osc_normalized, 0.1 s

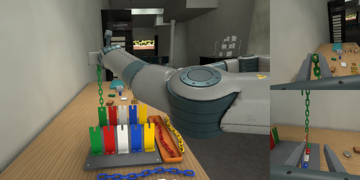R 935 64 195, 62 72 -32, 74 -67 -5, 56. L 1023 271 388, 92 -37 -10, -37 -93 0, 20. Camera 366 682 437, 68 -69 -27, -72 -70 -3

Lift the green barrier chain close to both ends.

[0.000, 0.000, 0.000, 0.000, 0.000, 0.000, 0.12, 0.007, -0.009, 0.005, 0.024, 0.053, 0.047, 0.78]
